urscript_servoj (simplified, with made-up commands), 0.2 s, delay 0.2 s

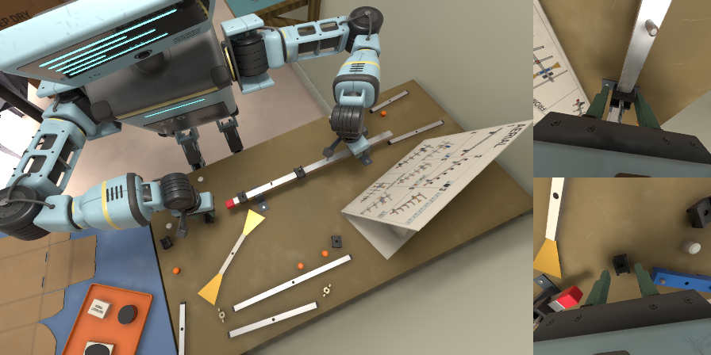R joints 129 20 -105 113 -87 76 -81, 414 -38 52, 0 0 -100, -13 -99 0, 43. L joints 142 89 -115 126 -107 100 -47, 364 493 76, -3 34 -94, -99 -11 -1, 45. Torso joints 361. Base. Camera 692 155 779, -42 4 -91, 29 95 -9
right: servoj([2.2499, 0.3445, -1.8261, 1.9687, -1.5159, 1.3316, -1.4098])
right: rq_move(154)
left: servoj([2.4718, 1.5515, -2.0127, 2.2043, -1.8679, 1.7452, -0.8192])
left: rq_move(151)
set_torso([0.361])
set_base([0.000, 0.000, 0.0000])

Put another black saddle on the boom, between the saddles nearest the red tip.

right: servoj([2.2194, 0.3347, -1.8740, 1.9600, -1.5659, 1.2859, -1.3977])
left: servoj([2.4733, 1.5521, -2.0113, 2.2048, -1.8668, 1.7470, -0.8197])
set_base([0.000, 0.000, -0.0001])
